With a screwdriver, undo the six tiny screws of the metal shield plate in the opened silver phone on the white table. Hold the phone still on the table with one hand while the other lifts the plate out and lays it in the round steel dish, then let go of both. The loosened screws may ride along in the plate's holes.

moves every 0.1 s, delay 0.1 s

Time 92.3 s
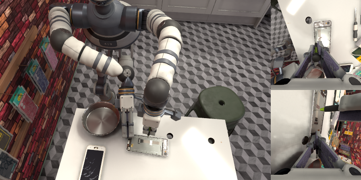C554 R496680328504555417503417445000e433626397 L516665325499600500490500401010e531611391

L499504500500442499500
L499504500500441500500
L500504499501441500500
L500504499501441500500
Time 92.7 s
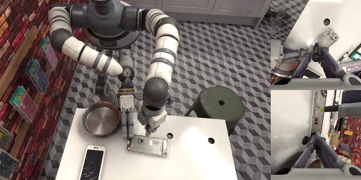C554 R496680328504555417503417445000e433626397 L515665326500600499566499425010e529608392

L499504499501441500500
L499504499500441500500e497499500
L499504499500441500500e497500500
L500504499500441500500
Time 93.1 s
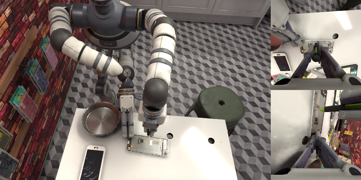C554 R496680328504555417503417445000e433626397 L515665325500600500600500497010e526608392

L500504499500441500500
L500504499501442500500
L500504499501441500500
L500504499501441500500
